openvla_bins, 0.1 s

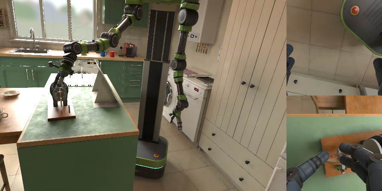R -486 -45 1014, -51 82 25, -35 -46 81, 16, tips 0 -17 145, 12 16 147, -12 16 147. L 297 272 1668, -6 96 26, -40 -26 88, 126, tips 0 75 145, 12 -74 147, -12 -74 147. Base. Camera 1427, 9 -93 -34

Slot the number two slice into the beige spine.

128 130 128 128 128 128 33 128 128 128 128 128 128 128 128 128 128 128 128 128 128 128 255 128 128 128 128 128 128 128 128 128 128 128 128
